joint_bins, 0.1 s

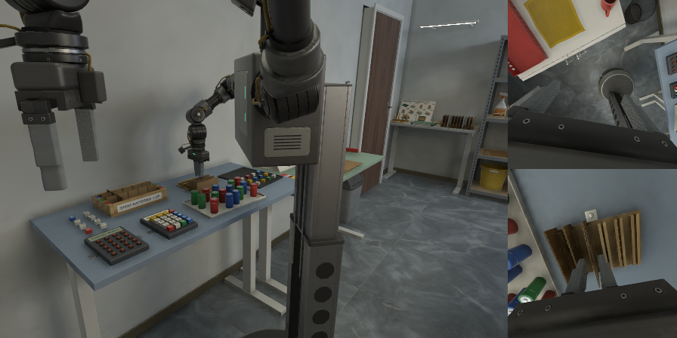R joints 84 92 -120 113 -57 -13 -111, 264 -566 74, 0 0 -100, 62 -78 0, 22. L joints -16 133 17 111 -69 36 131, 415 481 434, 0 0 -100, 0 -100 0, 110. Torso joints 871. Base. Camera 258 890 545, -17 -94 -30, -98 18 1

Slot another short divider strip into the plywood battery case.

124 125 125 125 135 127 127 51 128 128 128 128 128 128 128 255 128 128 128 128
